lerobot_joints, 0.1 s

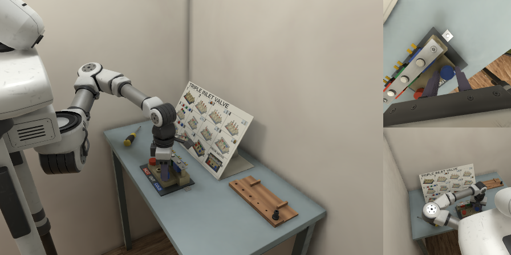R joints -66 108 82 141 72 81 -44, 534 -40 53, -1 0 -100, -51 -86 0, 37. Torso joints 546. Base. Camera 208 -750 646, 46 76 -47, 86 -51 1
{"j1.pos": -65.7, "j2.pos": 108.1, "j3.pos": 81.7, "j4.pos": 140.9, "j5.pos": 71.8, "j6.pos": 81.3, "j7.pos": -44.3, "grip.pos": 34, "t1.pos": 545.6, "forward.pos": 0.0, "left.pos": 0.0, "turn_left.pos": 0.0}

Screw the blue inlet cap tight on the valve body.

{"j1.pos": -65.7, "j2.pos": 109.0, "j3.pos": 81.9, "j4.pos": 140.9, "j5.pos": 71.5, "j6.pos": 80.7, "j7.pos": -74.7, "grip.pos": 34, "t1.pos": 545.3, "forward.pos": -0.1, "left.pos": 0.2, "turn_left.pos": 0.0}
